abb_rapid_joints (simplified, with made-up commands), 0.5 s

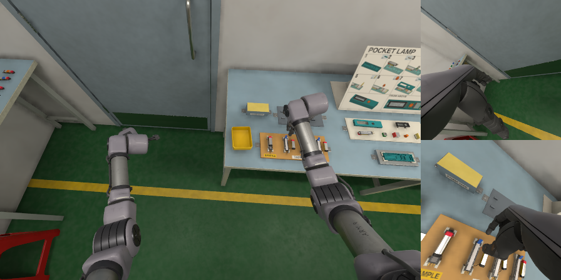R joints 21 24 74 13 -87 24, 488 -479 886, -39 15 -91, 76 -50 -41, 10, tips 15 29 125, 22 65 126, 5 43 74, -11 40 66, -27 38 60. L joints 33 -1 52 150 50 -150, 663 219 834, 3 20 -98, -93 -34 -10, 96, tips 15 12 123, 26 -105 124, 5 -106 125, -16 -106 122, -40 -102 103. Torso joints 554. Base. Camera 218 -17 1644, 40 -12 -91, -29 -96 0
T_ROB_R: MoveAbsJ [20.6,23.9,74.3,13.0,-86.8,24.3], v10, fine, tool0;
T_ROB_R: g_MoveTo 10.3;
T_ROB_R: Set_thumb [14.9,28.7,124.7];
T_ROB_R: Set_index [22.0,64.7,125.6];
T_ROB_R: Set_middle [5.0,43.3,74.0];
T_ROB_R: Set_ring [-11.3,39.9,66.0];
T_ROB_R: Set_little [-27.0,37.6,59.6];
T_ROB_L: MoveAbsJ [32.9,-1.1,52.1,150.1,50.1,-150.4], v10, fine, tool0;
T_ROB_L: g_MoveTo 96.0;
T_ROB_L: Set_thumb [15.0,12.0,123.1];
T_ROB_L: Set_index [25.9,-105.4,124.4];
T_ROB_L: Set_middle [5.0,-106.2,125.3];
T_ROB_L: Set_ring [-16.1,-106.3,121.7];
T_ROB_L: Set_little [-39.7,-102.0,103.2];
Set_torso [553.7];
Set_base [0.0,0.0,0.0];

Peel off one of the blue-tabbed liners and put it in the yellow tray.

T_ROB_R: MoveAbsJ [20.8,23.5,73.1,12.2,-86.1,24.4], v20, fine, tool0;
T_ROB_R: g_MoveTo 10.0;
T_ROB_R: Set_thumb [15.0,28.7,124.7];
T_ROB_R: Set_index [21.7,64.9,125.6];
T_ROB_R: Set_middle [5.0,43.1,73.2];
T_ROB_R: Set_ring [-11.3,39.9,65.9];
T_ROB_R: Set_little [-27.0,37.5,59.7];
T_ROB_L: MoveAbsJ [33.0,-1.1,52.1,150.1,50.1,-150.4], v10, fine, tool0;
Set_base [0.0,-0.2,0.0];
